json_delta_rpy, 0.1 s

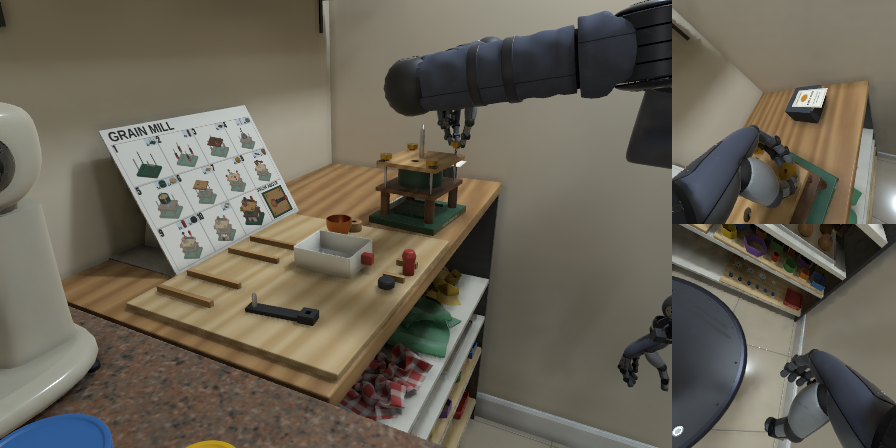R 96 -290 488, -37 0 -93, 93 0 -37, 60, tips 15 9 125, 21 84 126, 4 85 125, -12 85 122, -28 87 109. L 528 -16 1086, 0 2 -100, -94 34 0, 19, tips 16 -30 124, 24 -62 125, 7 -65 125, -10 -43 55, -22 -42 51. Camera -155 956 1308, 71 -61 -35, -65 -76 -1

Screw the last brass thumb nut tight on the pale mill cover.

{"left": {"position": {"x": 0.2, "y": -0.3, "z": -1.6}, "rotation": {"roll": 0.1, "pitch": 0.0, "yaw": -5.5}, "grip": 0.04}}
